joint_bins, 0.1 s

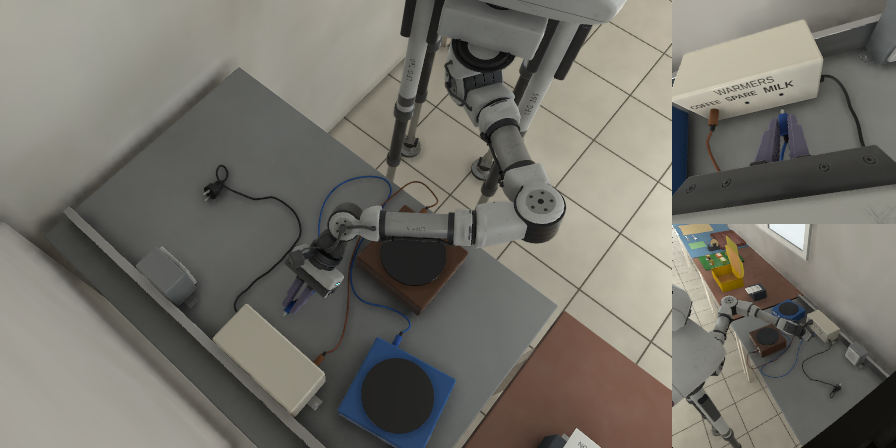R joints -38 98 96 115 132 58 -73, 817 -211 60, 71 -29 -65, -37 -93 0, 12. Torso joints 526. Base. Camera 1092 -5 1247, -37 -14 -92, -34 94 -1

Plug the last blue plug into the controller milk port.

128 128 128 127 128 128 128 0 128 128 128 128
